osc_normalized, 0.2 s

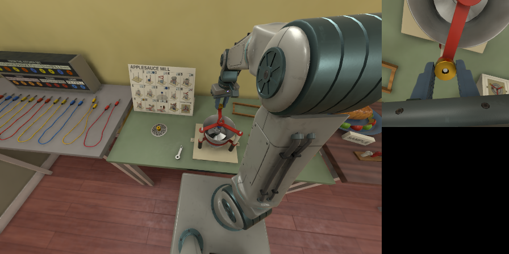R 470 66 200, 0 0 -100, -36 93 0, 28. Base. Camera -4 159 652, 58 7 -81, 12 -99 0

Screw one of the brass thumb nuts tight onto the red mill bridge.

[0.000, 0.000, 0.000, 0.000, 0.000, -0.044, 0.73, 0.000, 0.000, 0.000]
